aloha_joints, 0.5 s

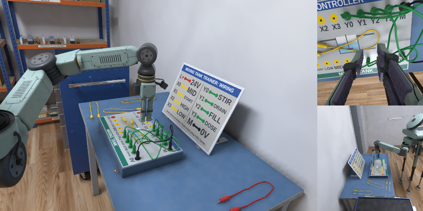R joints -53 109 77 98 69 101 -21, 712 9 174, -1 1 -100, -47 -88 -1, 25. Torso joints 581. Base. Camera 219 -511 560, 67 61 -43, 69 -72 6
[-0.926, 1.905, 1.338, 1.704, 1.206, 1.757, -0.363, 0.21, 0.581, 0.000, 0.000, 0.000]

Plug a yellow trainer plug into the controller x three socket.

[-0.979, 1.902, 1.338, 1.587, 1.286, 1.858, 0.465, 0.21, 0.581, 0.000, 0.000, 0.000]
